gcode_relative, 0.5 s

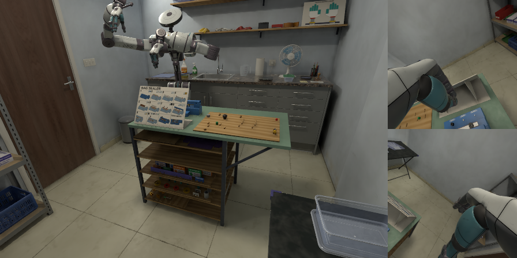R 650 -222 1494, 0 0 -100, 100 0 0, 119, tips 21 -14 152, 30 130 154, 6 130 155. L 661 59 1223, 0 1 -100, -100 0 0, 0, tips 21 -50 153, 25 -67 155, 8 -55 85. Base. Camera 2196 743 1395, -88 -23 -41, -23 97 -4

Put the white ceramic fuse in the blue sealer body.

M100 (base) 3.3 -38.3 1.6
